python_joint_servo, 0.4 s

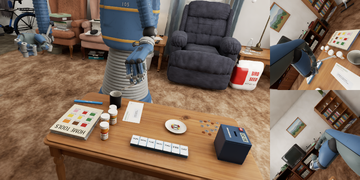R joints 98 22 3 96 -39 88 74, 769 -288 383, 59 80 -10, 80 -57 18, 20, tips 29 43 176, 31 107 178, 11 70 120, -18 65 107. L joints 111 -23 -11 113 -1 51 1, 674 228 232, 26 23 -94, -91 37 -16, 0, tips 29 -61 176, 34 -85 179, 11 -72 101, -19 -69 90. Torso joints 211. Camera 1558 374 671, -87 -15 -47, -21 97 8
right.servo_j([1.704, 0.387, 0.051, 1.683, -0.683, 1.536, 1.290])
right.gripper.move(0.020)
right.move_thumb(0.029, 0.043, 0.176)
right.move_index(0.031, 0.107, 0.178)
right.move_middle(0.011, 0.070, 0.120)
right.move_ring(-0.018, 0.065, 0.107)
left.servo_j([1.940, -0.407, -0.199, 1.981, -0.026, 0.886, 0.013])
left.gripper.move(0.000)
left.move_thumb(0.029, -0.061, 0.176)
left.move_index(0.034, -0.085, 0.179)
left.move_middle(0.011, -0.072, 0.101)
left.move_ring(-0.019, -0.069, 0.090)
torso.move(0.211)

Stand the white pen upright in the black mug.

right.servo_j([1.705, 0.386, 0.051, 1.684, -0.680, 1.534, 1.288])
right.move_middle(0.011, 0.070, 0.119)
right.move_ring(-0.019, 0.065, 0.107)
left.servo_j([1.986, -0.450, 0.076, 2.044, 0.384, 1.022, -0.605])
left.move_thumb(0.031, -0.071, 0.172)
left.move_index(0.036, -0.076, 0.174)
left.move_middle(0.011, -0.071, 0.101)
left.move_ring(-0.019, -0.068, 0.091)
